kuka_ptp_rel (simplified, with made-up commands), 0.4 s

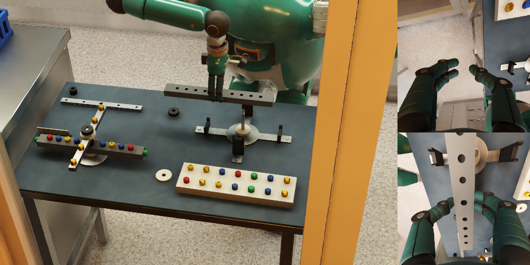R joints 138 48 -82 113 111 -85 81, 396 -5 136, -1 0 -100, 98 22 -1, 30, tips 0 -23 145, 12 24 146, -12 23 146. L joints 141 105 -99 114 -72 93 -54, 436 378 150, 0 0 -100, 0 -100 0, 19, tips 0 19 145, 12 -17 146, -12 -17 146. Torso joints 340. Base. Camera 1757 601 1303, -67 -33 -66, -42 91 -4

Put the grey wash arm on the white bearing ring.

R: PTP_REL {A1 1.98, A2 -12.13, A3 -1.05, A4 -11.76, A5 -0.18, A6 0.17, A7 0.42}
R: GRIP(14.9)
L: PTP_REL {A1 -0.05, A2 -0.10, A3 -0.04, A4 0.02, A5 -0.02, A6 -0.07, A7 0.08}
L: GRIP(19.3)
